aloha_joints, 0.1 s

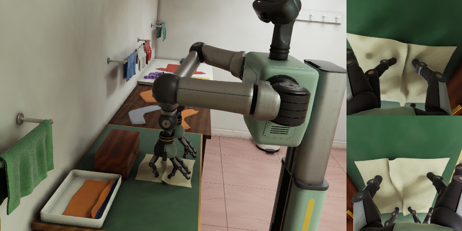R joints 97 57 -122 128 -66 -13 -19, 379 -270 37, 1 1 -100, -100 8 -1, 102, tips 0 -61 145, 23 103 129, 0 59 147, -23 103 129. L joints 91 -9 -114 90 -65 1 5, 409 -103 19, 0 0 -100, 100 -7 0, 34, tips 0 27 145, 23 -103 129, 0 -25 147, -23 -102 129. Torso joints 738. Base. Camera 403 1212 733, -1 -94 -33, -100 -2 8
[1.593, -0.151, -1.998, 1.574, -1.141, 0.015, 0.081, 0.27, 0.000, 0.027, 0.145, 0.023, -0.103, 0.129, 0.000, -0.025, 0.147, -0.023, -0.102, 0.129, 1.692, 0.999, -2.125, 2.231, -1.149, -0.227, -0.325, 0.81, 0.000, -0.061, 0.145, 0.023, 0.103, 0.129, 0.000, 0.059, 0.147, -0.023, 0.103, 0.129, 0.738, 0.000, 0.000, 0.000]

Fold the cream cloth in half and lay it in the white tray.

[1.589, -0.151, -2.002, 1.572, -1.139, 0.013, 0.079, 0.27, 0.000, 0.027, 0.145, 0.023, -0.103, 0.129, 0.000, -0.026, 0.147, -0.023, -0.102, 0.130, 1.692, 0.998, -2.124, 2.228, -1.150, -0.225, -0.326, 0.82, 0.000, -0.061, 0.145, 0.023, 0.103, 0.129, 0.000, 0.060, 0.147, -0.023, 0.103, 0.129, 0.738, 0.000, 0.000, 0.000]
